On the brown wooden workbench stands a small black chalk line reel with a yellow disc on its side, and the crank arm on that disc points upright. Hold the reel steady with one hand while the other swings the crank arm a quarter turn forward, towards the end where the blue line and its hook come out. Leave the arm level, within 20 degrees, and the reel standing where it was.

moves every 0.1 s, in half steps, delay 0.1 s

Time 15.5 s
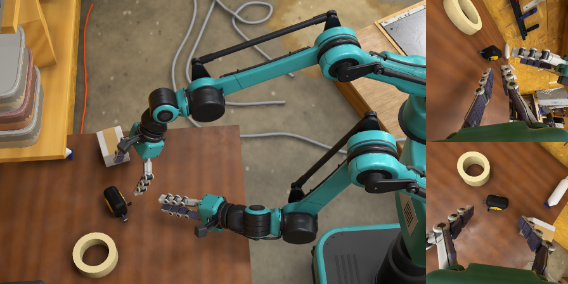C558 R432900473457587476451500587101e563820504 L457909456413532537480408533017e571812430

hold
hold
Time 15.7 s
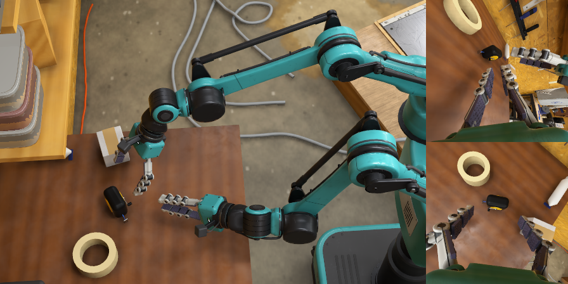C558 R432900473457587476451500587101e563820504 L458908456413532537480408533017e571812430

hold
hold
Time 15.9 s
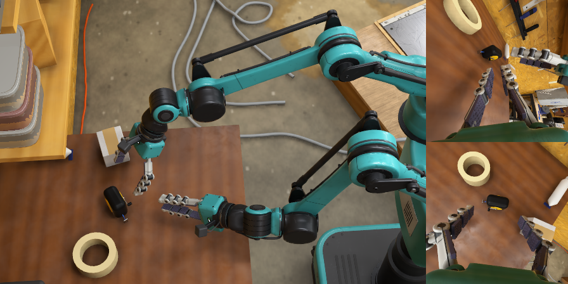C558 R432900473457587476451500587101e563820504 L458908456413532537480408533017e571812430

hold
hold
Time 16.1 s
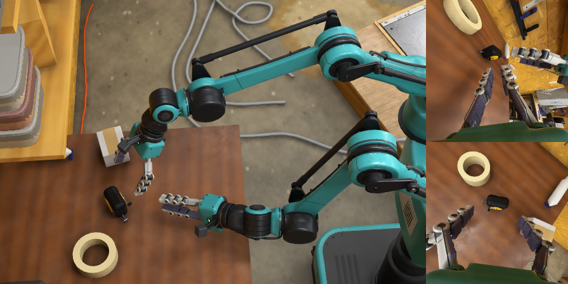C558 R432900473457587476451500587101e563820504 L458908456413532537480408533017e571812430

hold
hold
